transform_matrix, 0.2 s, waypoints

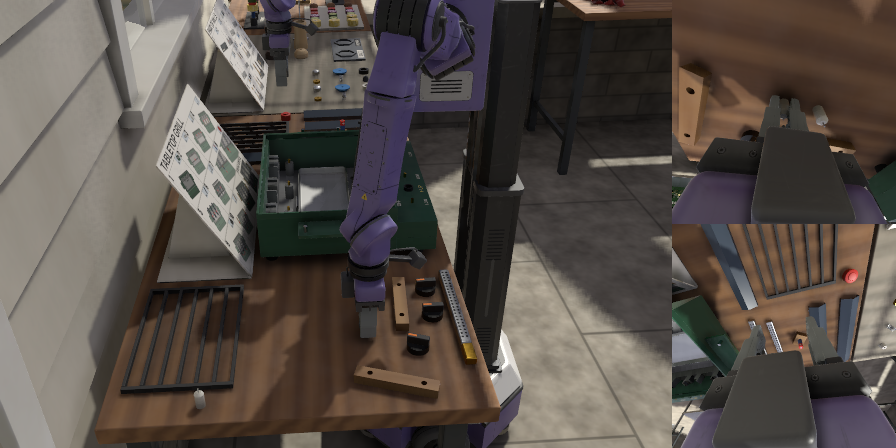R 415 -245 195, 0 0 -100, 0 -100 0, 60. L 226 566 19, 0 0 -100, 4 -100 0, 15. Base. Camera 276 1476 814, 0 -84 -53, -100 1 -2
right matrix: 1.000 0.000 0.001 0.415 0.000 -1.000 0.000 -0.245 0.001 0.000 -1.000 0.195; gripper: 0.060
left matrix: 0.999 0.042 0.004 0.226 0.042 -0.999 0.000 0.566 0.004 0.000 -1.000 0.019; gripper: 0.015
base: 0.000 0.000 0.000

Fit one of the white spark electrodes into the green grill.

right matrix: 1.000 0.000 0.001 0.415 0.000 -1.000 0.001 -0.245 0.001 -0.001 -1.000 0.196
left matrix: 0.999 0.038 0.001 0.234 0.038 -0.999 -0.003 0.549 0.001 0.003 -1.000 0.058; gripper: 0.000
